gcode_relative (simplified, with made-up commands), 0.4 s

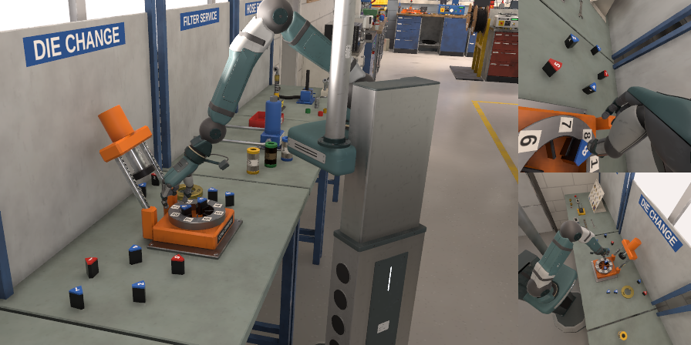R 199 529 133, 26 -2 -96, -10 99 -5, 28, tips 15 17 124, 15 77 125, 6 43 74. Base. Camera -1109 1047 754, 80 -49 -35, -51 -86 3

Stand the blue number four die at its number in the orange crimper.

G91 G1 X-33.9 Y94.1 Z-21.0 A-0.8 B-4.6 C11.7 S28.5
